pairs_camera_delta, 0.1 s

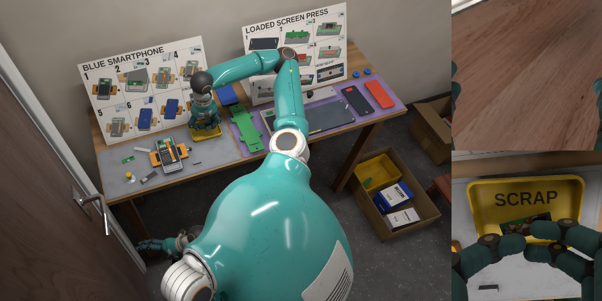R -74 -83 1313, 0 54 84, 95 -26 16, 0, tips 0 -9 129, 12 11 131, -12 4 130. L -254 390 1304, -70 47 53, 67 70 26, 126, tips 0 75 145, 12 -74 147, -12 -74 147. Base. Camera 1903, 1 -54 -84

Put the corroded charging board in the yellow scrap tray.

R: position x=+2 y=-3 z=+2 rotation rx=+0.1 ry=-0.1 rz=-0.1 grip=+1 thumb thumb_x=+0 thumb_y=+2 thumb_z=-2 index index_x=+0 index_y=-2 index_z=-1 middle middle_x=+0 middle_y=+0 middle_z=+0 | L: position x=+0 y=+0 z=+0 | base forward=+0 left=+0 turn_left=+0.0
